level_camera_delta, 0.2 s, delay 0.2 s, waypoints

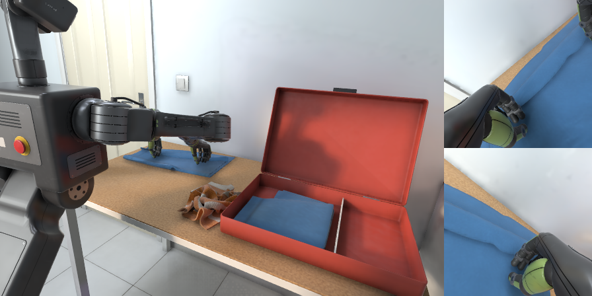R -95 474 1178, 6 99 12, 47 -14 87, 10, tips 15 35 125, 21 59 125, 4 60 125, -12 58 122, -28 60 109. L -320 475 1241, 7 99 12, -47 13 -87, 7, tips 15 -35 124, 21 -57 125, 4 -58 125, -13 -58 121, -28 -60 110. Base. Camera 501, 1 33 95, 100 -4 0

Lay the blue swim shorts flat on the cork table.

R499505499499500500490t501508497i500495498m500497500r500499500l500499500 L500504499500500500493t501487495i500508498m500503499r500506500l500505500 B500500500
